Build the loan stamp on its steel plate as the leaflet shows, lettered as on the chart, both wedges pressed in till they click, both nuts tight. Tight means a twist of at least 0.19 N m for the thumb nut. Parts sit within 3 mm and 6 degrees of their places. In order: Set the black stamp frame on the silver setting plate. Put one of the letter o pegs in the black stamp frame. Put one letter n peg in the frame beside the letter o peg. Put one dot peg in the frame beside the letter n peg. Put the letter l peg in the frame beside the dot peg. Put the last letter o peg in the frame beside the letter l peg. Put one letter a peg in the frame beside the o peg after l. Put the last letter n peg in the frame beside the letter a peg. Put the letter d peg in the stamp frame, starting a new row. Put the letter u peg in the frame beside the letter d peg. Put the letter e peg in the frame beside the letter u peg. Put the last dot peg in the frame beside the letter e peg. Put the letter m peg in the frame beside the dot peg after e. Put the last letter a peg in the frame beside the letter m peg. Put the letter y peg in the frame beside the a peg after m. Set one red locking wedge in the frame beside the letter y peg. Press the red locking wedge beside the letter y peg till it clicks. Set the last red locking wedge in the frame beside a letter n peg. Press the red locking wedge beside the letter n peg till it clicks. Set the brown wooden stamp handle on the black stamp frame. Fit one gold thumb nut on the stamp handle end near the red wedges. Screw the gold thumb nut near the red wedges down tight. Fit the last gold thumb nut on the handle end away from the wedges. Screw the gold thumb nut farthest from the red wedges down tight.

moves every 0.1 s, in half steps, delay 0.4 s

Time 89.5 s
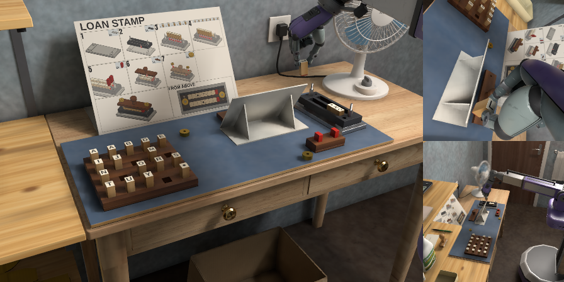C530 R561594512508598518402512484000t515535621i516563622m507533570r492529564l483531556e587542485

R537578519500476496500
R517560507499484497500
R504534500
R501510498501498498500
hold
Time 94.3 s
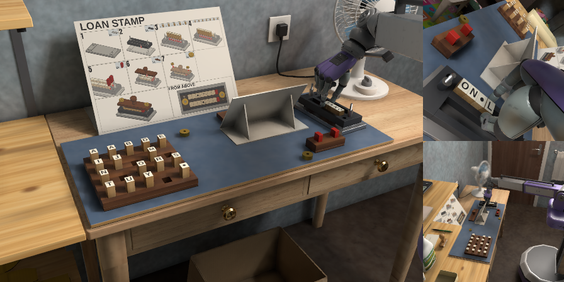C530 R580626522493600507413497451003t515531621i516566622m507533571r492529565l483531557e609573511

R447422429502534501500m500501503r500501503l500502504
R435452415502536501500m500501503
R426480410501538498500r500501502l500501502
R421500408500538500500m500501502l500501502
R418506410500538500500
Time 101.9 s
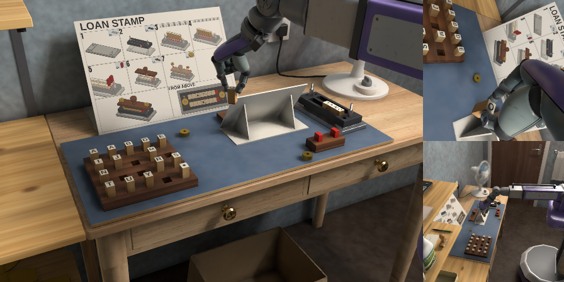C530 R515598481514598513409508540000t515533622i517561622m507532570r492529564l483531556e550546448

R600494568498464495500
R600498568500466496500
R600502568500466496500
R598512568499466493500t503514496r500500498
R595526564499464493500
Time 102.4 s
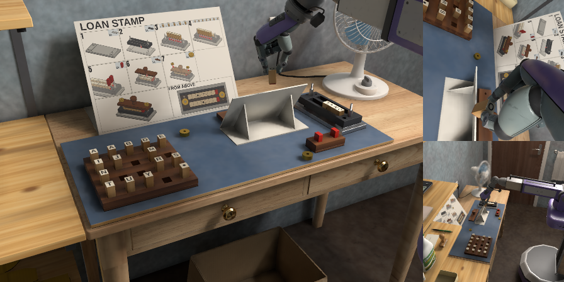C530 R539593499513598516401511510000t515533622i517561622m507532570r492529564l483531556e571542468

R584550558498464495500
R577572550500464496500
R564588543500466496500
R551588534500470496500
R529574518500478496500
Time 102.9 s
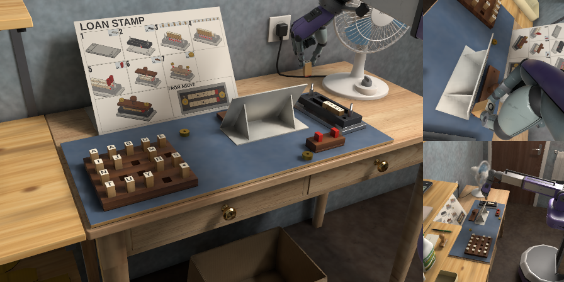C530 R563596516511598519403515480000t516533622i517561622m507532570r492529564l483531556e589543491

R513554505500488496500
R503528499
R501506498500498500500
R501498498
hold
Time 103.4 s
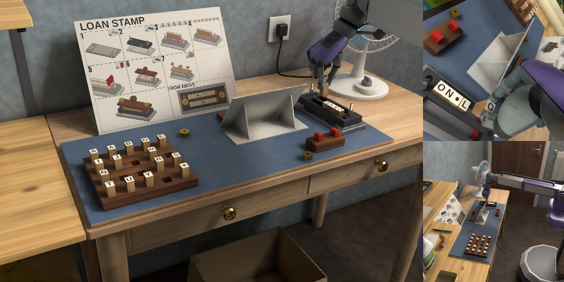C530 R577616526508598521413517454000t516533622i517561622m507532570r492529564l483531556e599559507

hold
R501500498503500499500
R499504497504502495500
R497506497504502495500
R497504497
R495502496
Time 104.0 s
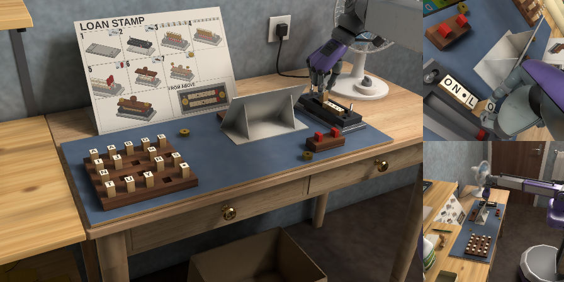C530 R578619526509598520414518452000t516533622i517561622m507532570r492529564l483531556e599563507

R493500495498500499500
R497502497492500503500
R506502500487500510500
R511504505483500515500
R513506505485500516500
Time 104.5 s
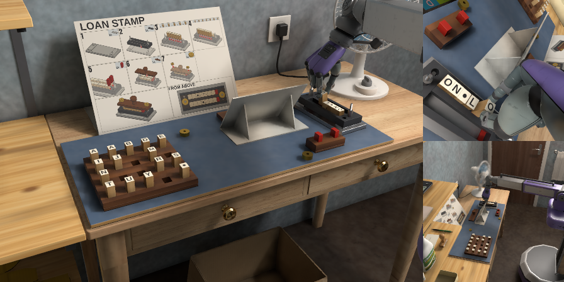C530 R577621525511597522414521453000t516533622i517561622m507532570r492529564l483531556e597563506

R510508502490500513500
R509508499494502510500
R507510499497502507500
R505512498
R502512496
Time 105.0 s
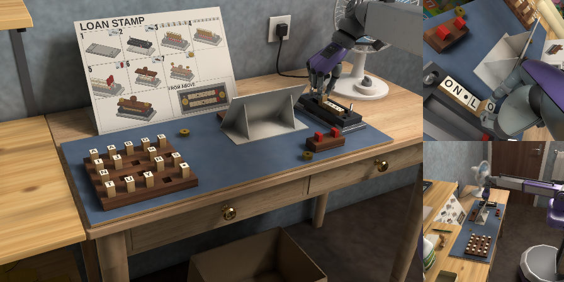C530 R577622526504599513413509452000t516533622i517561622m507532570r492529564l483531556e601566511

R501510498
R501506498
hold
hold
Rt502513495
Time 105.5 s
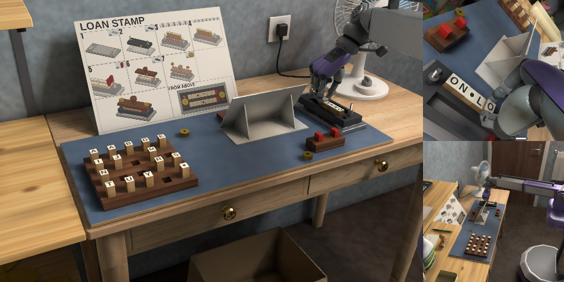C530 R578625526498600510412503452000t516533622i517561622m507532570r492529564l483531556e605570512

Rt501507498i501494499r500500499
Rt500499500i500501500r500500501
Rr499500500
Rr500500499
Rt500499500i500501500r500500499
Ri500501500
Rt500495500i499505501m500500502r500500501l500500501
Rt500495500i499506501m499501508r499501507l500500506
Ri499504500m499502509r499501506l500499507
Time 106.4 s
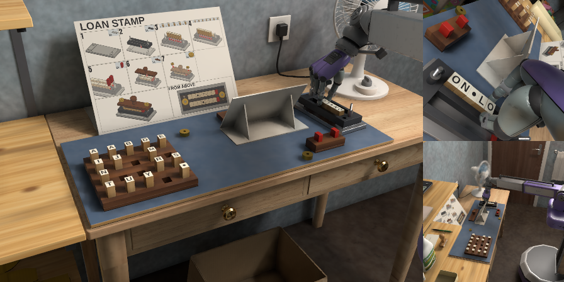C530 R578626525498600510412503452001t516531622i517563622m507532570r492529564l483531557e605571512

Rm500501505l500501509
Rm500500507r500501503l500501505
Rt499500499m500501506r500501503l500501505
Rr500501503l500501504
R501494498m500501503r499501503
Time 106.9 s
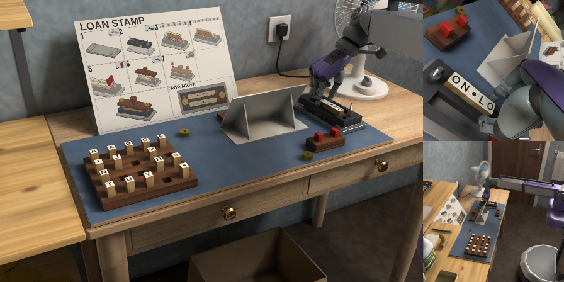C530 R578626525498600510412503452009t516526623i516568623m506534578r492530571l483531562e605571512

R501488498m500501503r499501503l500501502
R501480498m500501502r500500502l500501502
R495454496500506500500
R484418491500514500500m500501501
R466396482500524500500l500500501
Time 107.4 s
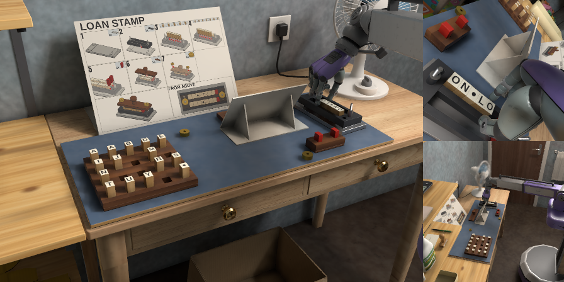C530 R578625525498600510412503452010t515526622i515569623m507535585r491531577l482532568e605571512

R450394473502530501500
R431416463502532501500
R410440455502532501500
R399466451502532501500
R393484446502532501500
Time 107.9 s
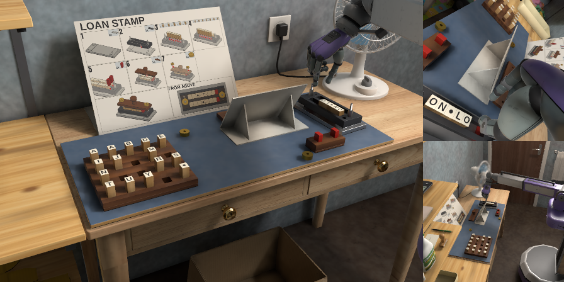C530 R574609523500599510407503463011t515526622i515568623m507536587r492531578l482533570e602559509

R393494446501532503500
R391496445501532503500
R391498445501532503500
R390498447502532501500
R392498448502532501500
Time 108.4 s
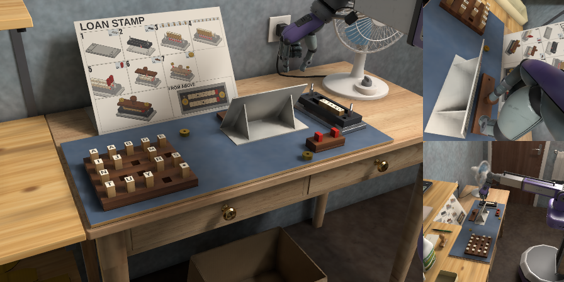C530 R550598512503599511401504490011t515526622i515568623m507536587r492531578l482532570e585547491

R392500448504532502500
R391504445503532503500
R393512446503532503500
R394518446501532503500
R394520448502532501500
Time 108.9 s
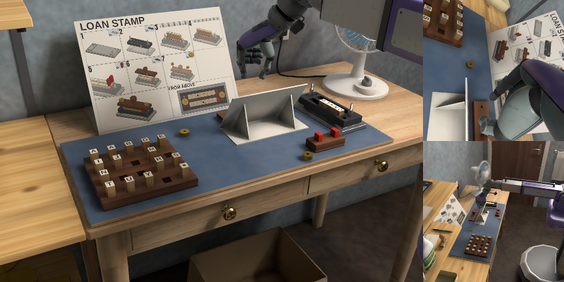C530 R520598498506599511402504521011t515526622i515568623m507536587r492531578l482532570e557547468

R394522448502532501500
R394522448504532502500
R396522447502532501500
R394522446501532503500
R394522448501532503500
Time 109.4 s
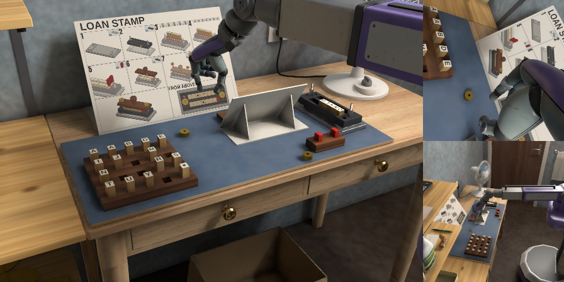C530 R495602486508599510411503545011t515526622i515569623m507536587r492531578l482532570e538550455

R394520448502532501500
R394520448502532501500
R394522448504532502500
R394524448502532501500
R395524449502532501500
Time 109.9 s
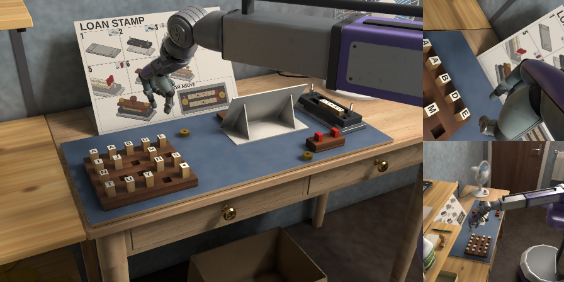C530 R469608473511599509426502568011t515526622i515569623m507536587r492531578l482532570e510556440

R410534455501530503500
R436552467501526503500
R466548482502516501500
R488524493
R499504497499502502500
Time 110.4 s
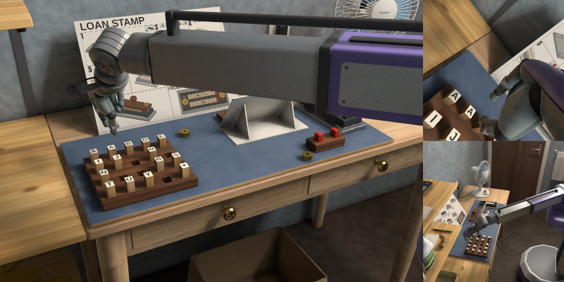C530 R442615461513599507448501585011t515526622i515569623m507536587r492531578l482532570e479561426

hold
hold
R503508499
R503518499
R503524499500502500500
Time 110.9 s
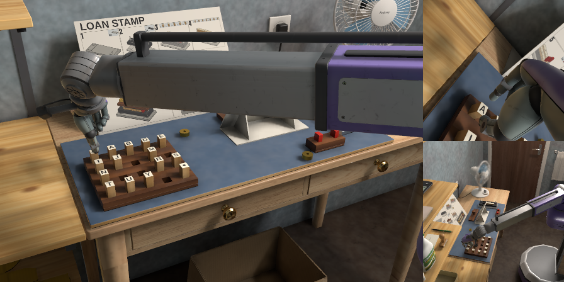C530 R435623457513599506457500590011t515526622i515569623m507536587r492531578l482532570e467569421

R503522499
R503514499
hold
hold
hold
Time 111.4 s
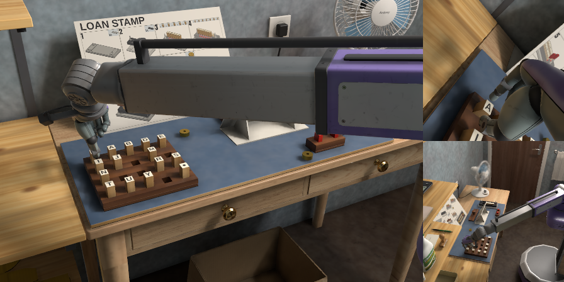C530 R435627457513599506458500591011t515526622i515569623m507536587r492531578l482532570e467573421

Rt500503500
Rt500504500i499498500
hold
Rt500504500i500497500
Ri500496500
Rt500503500i501496499
Rt500503500i501495499
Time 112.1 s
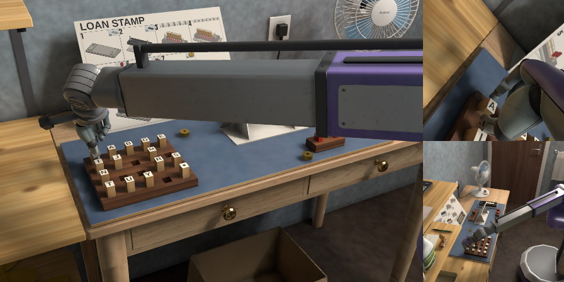C530 R435628457513599506458500591007t515530622i515567623m507536587r492531578l482532570e467574421

Rt500501500i500501500
Rt501504499i500499500m500500499r500500499l501500500
Rt501509497i501494499m500499496r500499496l501499497
Rt501512496i501488498m500498496l502499496
Rt501510496m500498496r500499496
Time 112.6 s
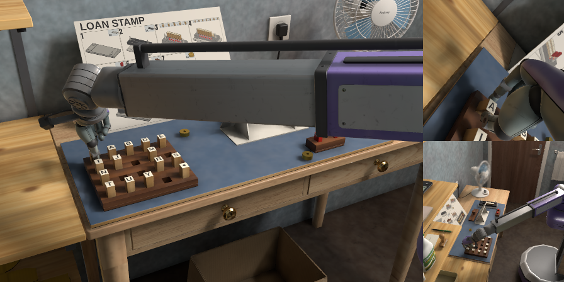C530 R435628457513599506458500591002t515532622i516563622m507536587r492531578l482532570e467574421

Rt501510496i502487497m500498496r500499496l502500496
Rt501513496i502487497m500498496r500499496l501499496
Rm500499496r500499496l501499496
Rm500499496r500499496l501499496
Rm500499496r500499496l501500497
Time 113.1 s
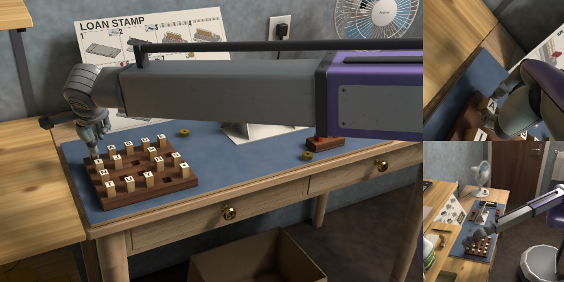C530 R435628457513599506458500591000t515534621i516562622m507534582r492530575l483531566e467574421

R500490500t502515495m500499496r500499496l500500497
R500460500m500499496r500499496
R506428502500498500500
R532416513501488498500m500500497r500500497l500501499
R560426528499478497500
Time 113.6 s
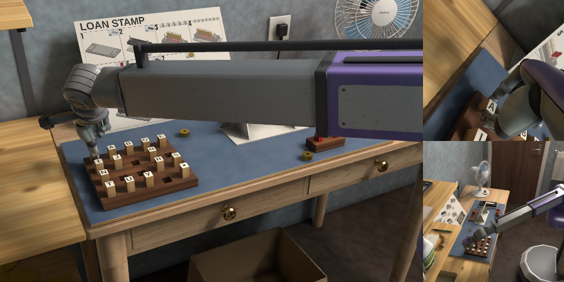C530 R435628457513599506458500591000t515534622i516561622m507532576r492529569l484530560e467574421

R587446542499470497500
R598462551499466497500m500501498r500501498
R606474554500466496500
R606476554498468495500
R606474552498468495500
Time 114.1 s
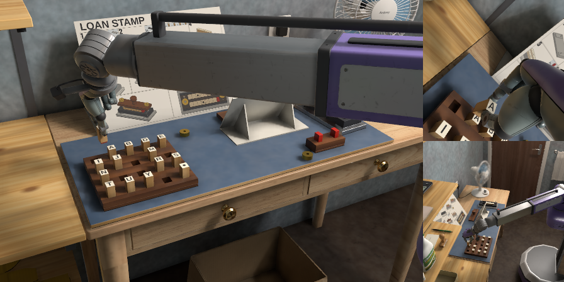C530 R442613461513599507449501586000t515534622i516561622m507532571r492528565l483531557e474561424

R605474551499468497500
R606474554500468496500
R606476554500466496500
R606476554498466495500
R605474551498468495500
